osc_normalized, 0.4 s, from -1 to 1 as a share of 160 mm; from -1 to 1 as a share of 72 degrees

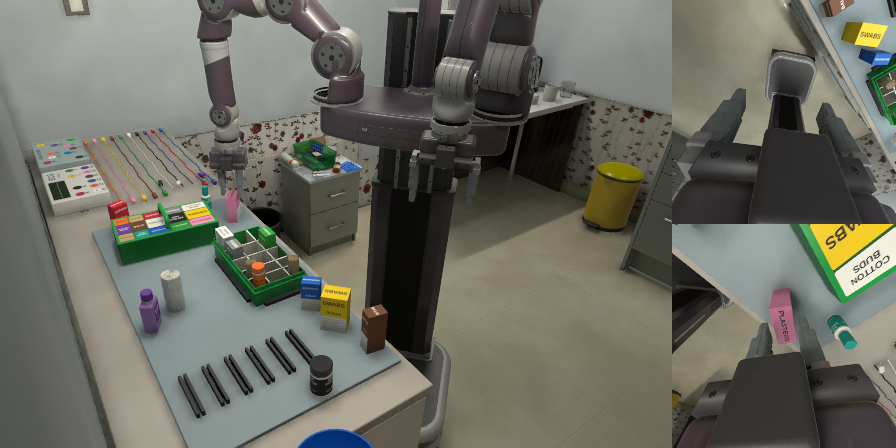R 79 -489 101, 0 0 -100, 29 -96 0, 36. L 335 100 299, 0 0 -100, 0 -100 0, 94. Base. Camera 1185 134 718, -83 -24 -50, -28 96 2

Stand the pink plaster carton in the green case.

[0.001, 0.005, -0.124, 0.000, 0.000, 0.000, 0.24, 0.000, 0.000, 0.000, 0.000, 0.000, 0.000, -1.00, 0.000, 0.000, 0.000]
